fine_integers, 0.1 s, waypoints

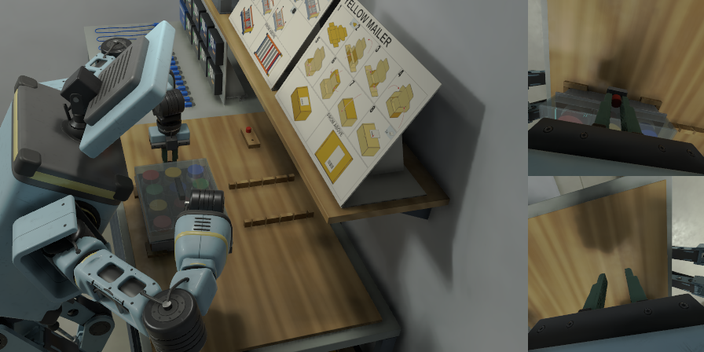R 350 -254 131, 0 0 -100, -100 0 0, 32. L 357 238 82, 0 0 -100, 100 0 0, 16. Base. Camera 109 -1213 1208, 28 73 -62, 95 -30 8
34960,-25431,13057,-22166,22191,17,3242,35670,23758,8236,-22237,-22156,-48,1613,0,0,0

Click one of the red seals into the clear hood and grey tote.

34932,-25387,13099,-22056,22282,15,3242,35683,23770,7292,-22297,-22192,-48,33,-18,30,-2
